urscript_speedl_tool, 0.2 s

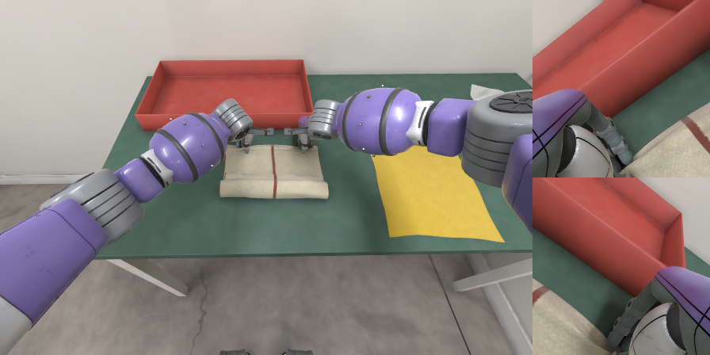R 114 533 492, 0 100 0, -2 0 100, 8, tips 15 33 125, 21 55 126, 4 57 125, -13 55 122. L -60 533 490, 0 100 0, 1 0 -100, 9, tips 15 -34 125, 21 -59 125, 4 -57 125, -12 -53 122. Base. Head 0 55. Camera 548, 0 82 57, 100 0 0

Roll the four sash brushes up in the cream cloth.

speedl(in_tool([0.000, 0.000, 0.000, 0.00, 0.00, 0.00]), a=5) # right
rq_move(254) # right
set_thumb([0.000, 0.011, 0.000]) # right
set_index([0.000, -0.020, -0.004]) # right
set_middle([0.000, -0.013, 0.000]) # right
set_ring([0.000, -0.016, 0.000]) # right
speedl(in_tool([0.000, 0.000, 0.000, 0.00, 0.00, 0.00]), a=5) # left
rq_move(255) # left
set_thumb([0.000, -0.010, 0.001]) # left
set_index([0.000, 0.020, 0.003]) # left
set_middle([0.000, 0.018, 0.002]) # left
set_ring([0.000, 0.019, 0.001]) # left
set_base([0.000, 0.000, 0.00])
set_head([0.00, 0.00])
